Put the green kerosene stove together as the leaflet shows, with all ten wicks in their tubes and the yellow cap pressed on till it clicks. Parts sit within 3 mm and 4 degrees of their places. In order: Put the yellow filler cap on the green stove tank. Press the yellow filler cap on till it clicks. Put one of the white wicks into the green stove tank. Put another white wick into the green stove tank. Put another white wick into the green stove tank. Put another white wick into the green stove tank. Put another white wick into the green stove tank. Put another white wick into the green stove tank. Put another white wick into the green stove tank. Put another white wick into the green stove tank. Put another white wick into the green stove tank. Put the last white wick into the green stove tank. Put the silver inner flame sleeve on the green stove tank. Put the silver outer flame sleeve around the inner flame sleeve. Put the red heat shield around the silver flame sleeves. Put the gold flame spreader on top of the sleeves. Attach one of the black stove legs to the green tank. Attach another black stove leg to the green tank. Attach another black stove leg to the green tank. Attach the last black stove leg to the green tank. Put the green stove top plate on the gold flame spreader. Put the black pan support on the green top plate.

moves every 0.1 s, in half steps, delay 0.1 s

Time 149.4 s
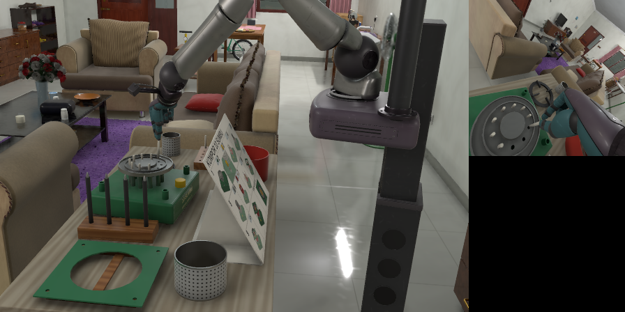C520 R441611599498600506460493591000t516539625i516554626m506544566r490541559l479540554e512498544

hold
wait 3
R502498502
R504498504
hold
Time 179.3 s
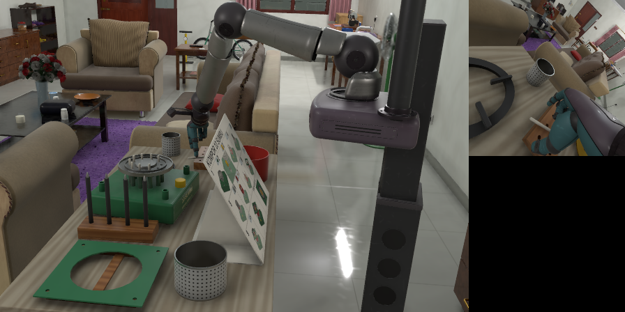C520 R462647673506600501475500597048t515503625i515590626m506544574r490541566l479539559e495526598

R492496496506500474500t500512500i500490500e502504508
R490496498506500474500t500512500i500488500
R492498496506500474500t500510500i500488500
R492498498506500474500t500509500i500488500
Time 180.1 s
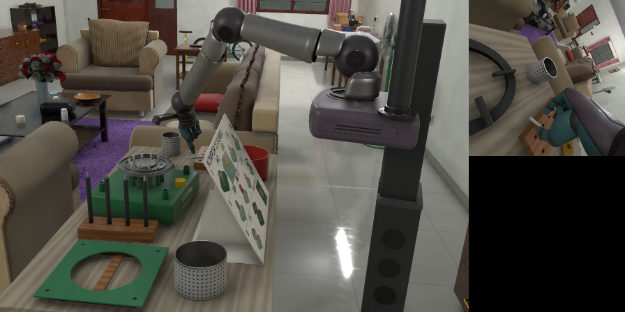C520 R460647673531595508475500597014t515527625i515568626m506544574r490541566l479539559e494530599

R492500496506500474500t500503499i500494499m500500499
R492498498506498474500t500501500i500498500m499500500
R492500498506498474500t500501500m500500501
R492500498506500474500i500501500m500500501
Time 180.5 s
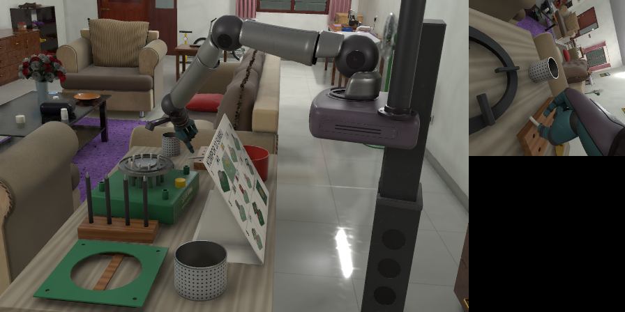C520 R459647672545588511474501597010t515529624i515564626m506544574r490541566l479539559e493537599

R492500496508500474500
R494502498508500476500
R494506498506500478500
R498518498504500484500
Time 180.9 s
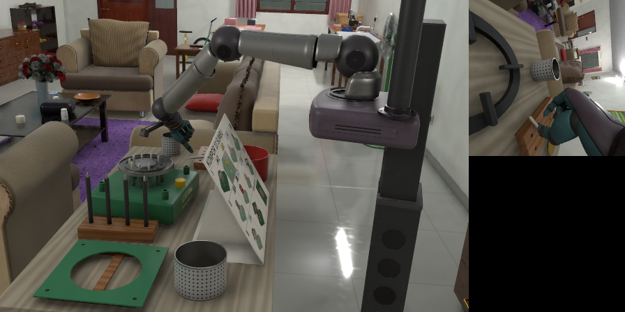C520 R458647672557581515475500597010t515529625i515564625m506544575r490541566l479539559e493544599

R500526500502500490500
R500524500
hold
R502506500
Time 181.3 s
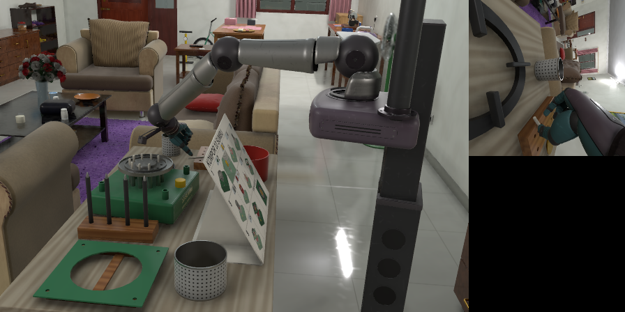C520 R458650672560578515475500597010t515529625i515564625m506544575r490541566l479539559e493550600

hold
hold
hold
R502498500
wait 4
R502506498500498500500
R502516496500496500500
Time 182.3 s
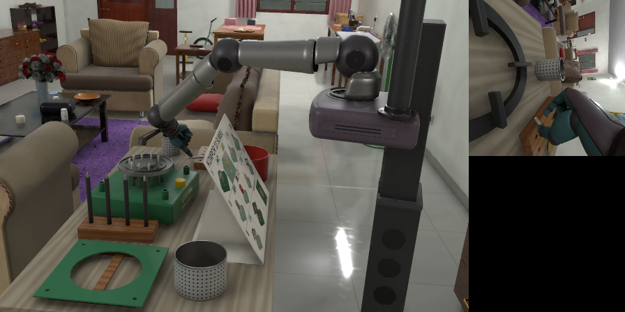C520 R458651672560578516474500597010t515529625i515564625m506544575r490541566l479539559e493551600

R502524496500494500500
R502524496
R502518498
hold
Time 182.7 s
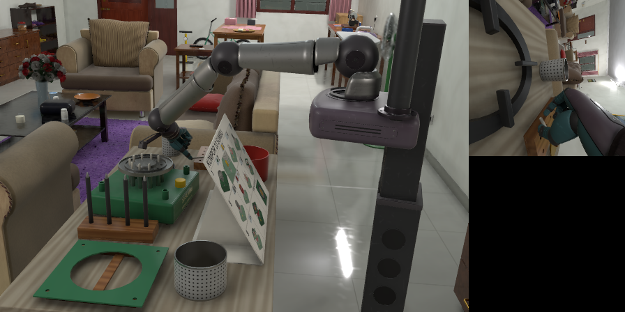C520 R458654671560578517472500596010t515529625i515564625m506544575r490541566l479539559e493554600

hold
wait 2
Rt500506500i500496500
hold
Rt500505500i500496500
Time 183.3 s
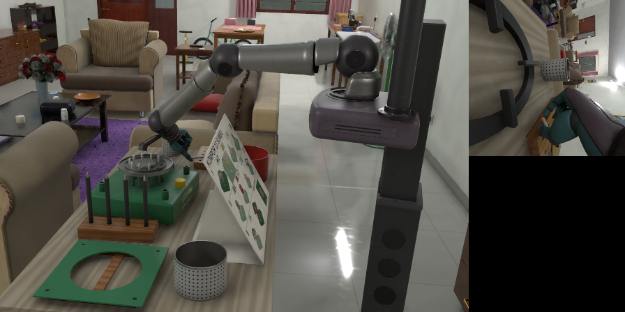C520 R457655671560578517472500596008t515530625i515563625m506544575r490541566l479539559e493554600

Rt500505500i501496500
Rt500505500i501496500
Rt500505500i501496500
Rt500505500i500495500
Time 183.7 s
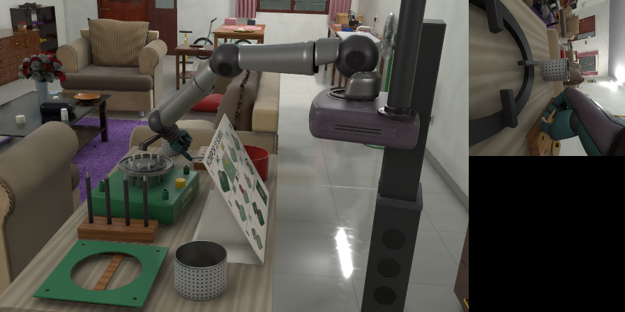C520 R457655671560578517472500596000t515537625i516558625m506544575r490541566l479539559e493554600

Rt500504499i500497499m500500499
Rt501507497i501493497m500500497r500500498l500500498
Rr500500497l501500497
Rt501509497i502491497m500500497
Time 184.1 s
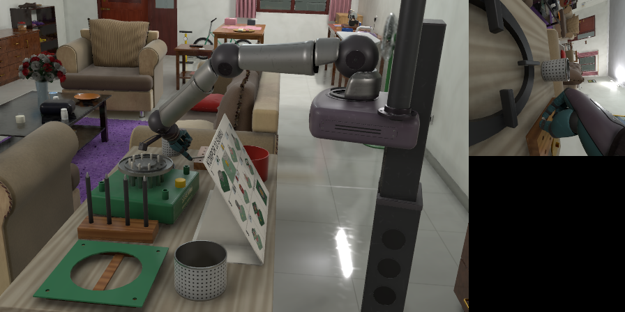C520 R457655671560578517472500596000t515539625i516556625m506544573r490541565l478539558e493554600

Ri501491498m500500497r500500497l501501498
Rm500500497r500500497l500500498
Rm500500497l500500498
Rm500500497r500500497l500500498
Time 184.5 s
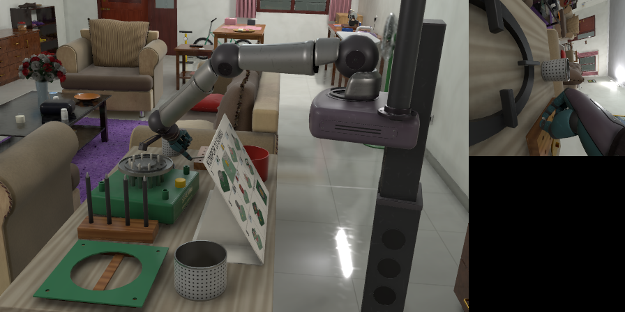C520 R457655671560578517472500596000t515539625i516556626m506544569r490541561l479540555e493554600

hold
Rm500500497r499501498l500501499
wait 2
R504482500
R502462500m500501499r500501499l500501499
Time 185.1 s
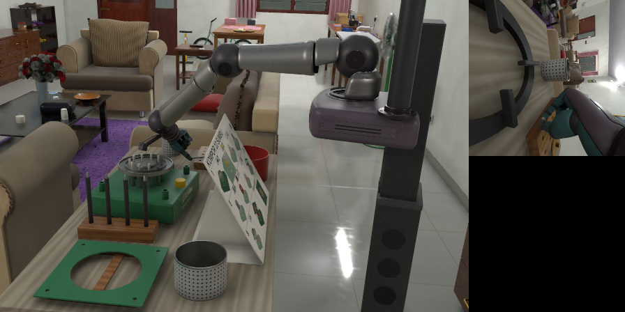C520 R457655671560578517472500596000t515539625i516556626m506544565r490541558l478541553e493554600

R500432494496496502500
R500414484490492504500
R498408470482486508500
R496418456474478510500
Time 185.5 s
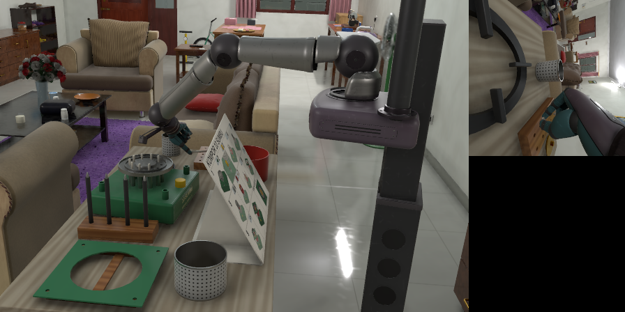C520 R457645670559579517470503595000t515539625i516556626m506545564r490542557l478542552e492540597

R494434444468472512500
R492448436464468514500
R492458436464468514500
R490462436462468514500
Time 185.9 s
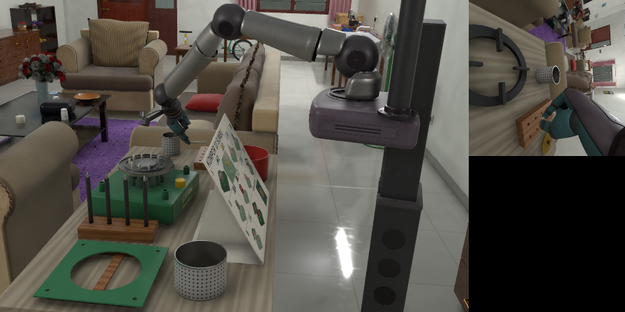C520 R456635662552585511456515588000t515539625i516556626m506545564r490542557l478542552e496521597

R490464436462468516500
R490464436462468516500e552422556
R490466436462468516500e558430564
R490466436460468516500e560442570
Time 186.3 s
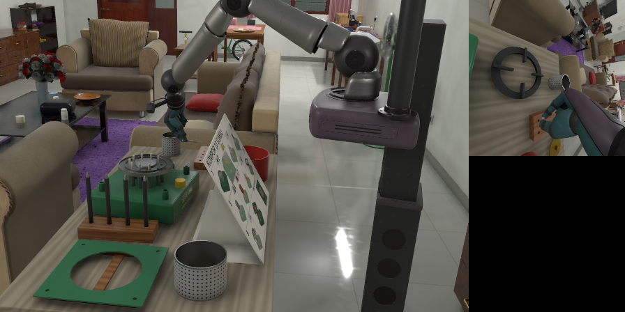C520 R454631653545589503442527577000t515539625i516556626m506545564r490542557l478542552e501511601

R490466436460466516500e562452574
R490464438460466516500e564462576
R490464438462466516500e564474580
R490466438462468516500e564486584
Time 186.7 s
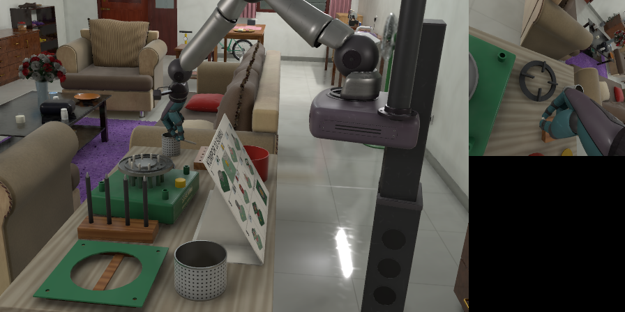C520 R452626641538592490426537556000t515539625i516556626m506545564r490542557l478542552e512501615

R488466438462468516500
R488466438462468516500
R488466438460468516500
R490466436460468516500
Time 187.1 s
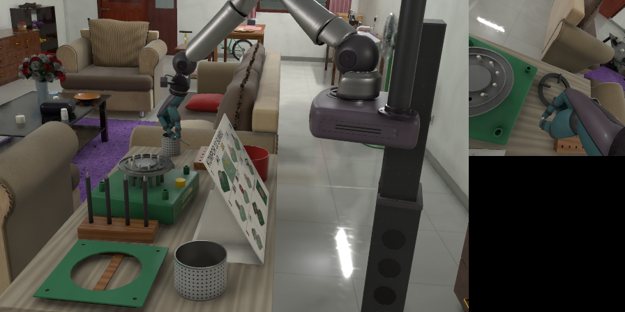C520 R450621631533592478415539534000t515539625i516556626m506545564r490542557l478542552e521501627

R488466436460468516500
R488466436460468516500
R488468438462468516500
R488468438462468516500
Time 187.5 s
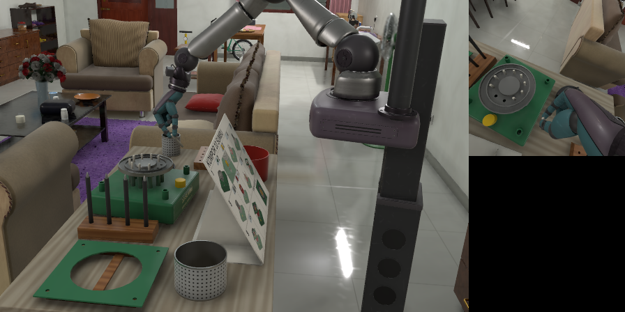C520 R448616622532589466408538514000t515539625i516556626m506545564r490542557l478542552e527505636

R488468438462468516500
R488468436460466516500
R486468436460468516500
R488468436460468516500
